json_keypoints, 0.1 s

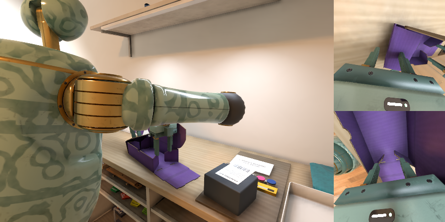R 456 -107 71, -2 2 -100, 97 -25 -2, 57. L 513 117 78, -9 -37 -93, -22 -90 38, 54. Base. Camera -89 -533 394, 78 58 -21, 59 -80 -1
{"right": {"points": [457.8, -108.8, 191.4, 418.5, -96.9, 72.2, 493.2, -116.4, 70.7]}, "left": {"points": [523.8, 160.9, 189.2, 505.2, 83.5, 92.1, 521.6, 149.8, 64.2]}, "base": [0.0, 0.0, 0.000]}

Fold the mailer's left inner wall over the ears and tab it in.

{"right": {"points": [457.6, -110.2, 180.1, 416.9, -99.2, 61.2, 492.4, -118.9, 59.2]}, "left": {"points": [516.6, 142.8, 181.7, 504.7, 62.5, 85.9, 520.9, 128.6, 57.0]}, "base": [0.0, -0.1, 0.000]}
